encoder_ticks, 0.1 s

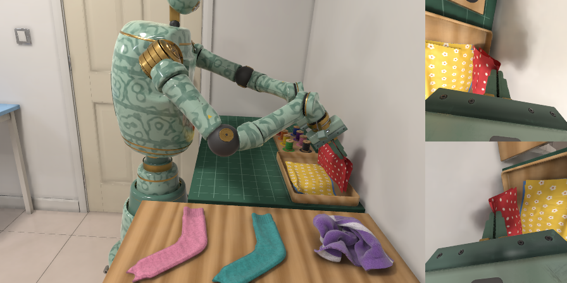R joints 50 29 -32 90 52 -91 -35, 661 -258 145, 65 0 -76, -76 -1 -65, 2. L joints 78 -9 -78 53 54 -85 1, 660 -72 140, 64 0 -77, 77 0 64, 2. Torso joints 311. Base. Camera 270 -1186 521, -3 93 -36, 100 5 4
2615,2374,1683,3069,2643,1016,1650,2,2940,1943,1161,2651,2658,1085,2061,2,311,0,0,2048

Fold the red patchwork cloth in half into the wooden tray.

2591,2384,1683,3092,2635,1024,1659,0,2923,1955,1154,2684,2648,1071,2087,4,311,0,0,2048
